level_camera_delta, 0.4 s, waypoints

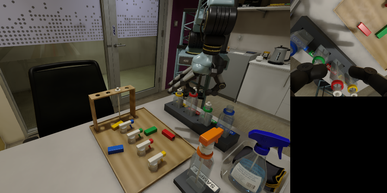R 237 279 565, 0 99 11, -98 -2 20, 37, tips 0 -32 158, 30 125 157, 0 28 160, -30 125 157. Base. Camera 508, 1 47 88, 100 -2 0

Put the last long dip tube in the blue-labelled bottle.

R380495531496501500479t500509500i500500500m500490499r500500500 B500500500
